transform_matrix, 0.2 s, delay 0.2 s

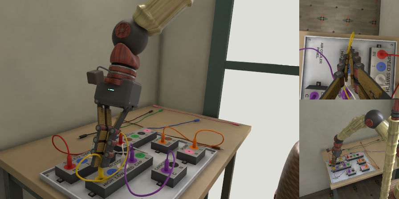R 466 474 79, -7 31 -95, 97 24 0, 1. Camera 107 737 316, 65 -73 -22, -74 -67 6
matrix: -0.232 0.970 -0.074 0.466 0.919 0.244 0.310 0.474 0.318 0.004 -0.948 0.079; gripper: 0.001

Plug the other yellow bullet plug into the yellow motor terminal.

matrix: -0.230 0.970 -0.079 0.463 0.924 0.243 0.295 0.471 0.306 -0.005 -0.952 0.066; gripper: 0.000
